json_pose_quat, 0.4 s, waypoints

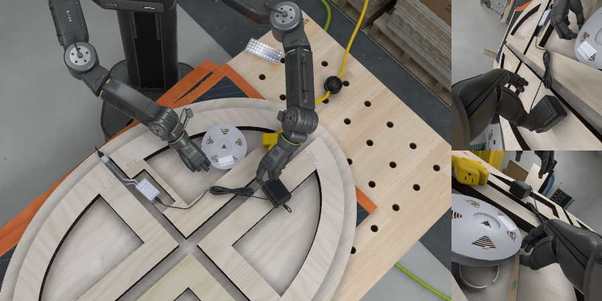R 566 257 36, -2 27 -96, 72 67 17, 12, tips 13 27 104, 19 51 105, 5 51 105, -8 34 55, -18 33 50. L 628 456 150, 23 18 -96, -62 79 0, 68, tips 13 0 105, 20 -84 106, 5 -77 105, -9 -34 55, -18 -33 50. Camera 1195 257 1643, -39 4 -92, -5 100 6
{"right": {"position": [0.566, 0.257, 0.036], "rotation": [0.064, -0.388, -0.911, -0.121], "gripper": 0.012, "thumb": [0.013, 0.027, 0.104], "index": [0.019, 0.051, 0.105], "middle": [0.005, 0.051, 0.105], "ring": [-0.008, 0.034, 0.055], "little": [-0.018, 0.033, 0.050]}, "left": {"position": [0.628, 0.456, 0.150], "rotation": [0.139, -0.322, 0.935, 0.048], "gripper": 0.068, "thumb": [0.013, 0.000, 0.105], "index": [0.020, -0.084, 0.106], "middle": [0.005, -0.077, 0.105], "ring": [-0.009, -0.034, 0.055], "little": [-0.018, -0.033, 0.050]}}

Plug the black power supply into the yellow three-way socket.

{"right": {"position": [0.552, 0.271, 0.037], "index": [0.020, 0.052, 0.105], "middle": [0.005, 0.051, 0.106], "ring": [-0.008, 0.034, 0.056]}, "left": {"position": [0.632, 0.460, 0.133], "gripper": 0.066, "thumb": [0.013, 0.000, 0.104], "index": [0.020, -0.078, 0.106], "middle": [0.005, -0.079, 0.105], "ring": [-0.008, -0.034, 0.055]}}
